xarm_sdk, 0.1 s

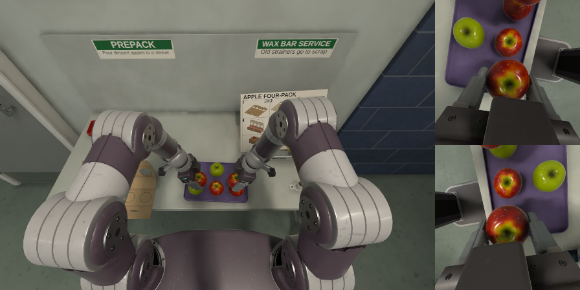R 384 -78 129, -1 34 -94, 100 0 -1, 66. L 387 74 134, 1 -34 -94, -100 -1 0, 66. Base. Head 0 53. Camera 18 -7 863, 60 0 -80, 0 -100 0
right.set_servo_cartesian([383.6, -77.8, 129.5, -179.5, -20.2, 89.6])
right.set_gripper_position(596)
left.set_servo_cartesian([386.9, 74.2, 133.7, -179.8, -20.1, -89.3])
left.set_gripper_position(595)
base.move(0.0, 0.0, 0.0)
head.move(0.0, 53.2)

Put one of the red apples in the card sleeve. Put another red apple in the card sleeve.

right.set_servo_cartesian([382.4, -74.9, 130.5, -179.5, -20.0, 89.6])
right.set_gripper_position(569)
left.set_servo_cartesian([385.8, 77.2, 134.3, -179.8, -20.3, -89.3])
left.set_gripper_position(571)
base.move(-2.6, 25.6, 0.0)
head.move(0.0, 53.1)
